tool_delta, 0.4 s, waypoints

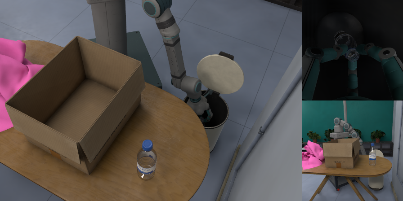R 330 1353 883, 32 94 -9, 15 -14 -98, 22, tips 0 -22 179, 17 9 179, -18 10 178. Camera 1582, 3 80 60, 100 -4 0

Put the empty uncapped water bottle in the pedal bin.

R500500500500500500528t500483500i517510500m484509500
